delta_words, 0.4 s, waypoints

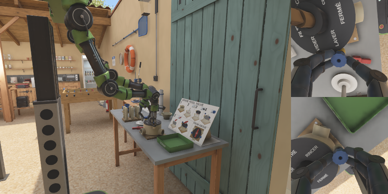R 64 398 1190, -2 100 -10, -22 -10 -97, 21, tips 0 -20 144, 12 18 146, -12 18 146. L -2 398 1338, 10 100 1, -100 10 -2, 21, tips 0 20 145, 12 -18 146, -12 -18 146. Base. Camera 1329, 0 17 99, 100 1 0

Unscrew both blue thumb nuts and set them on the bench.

R left 2 ccw 34 close 14t500519492i500484495m500485495 L right 1 up 1 near 1 ccw 64 close 15t500478491i500516494m500516494 B500500500
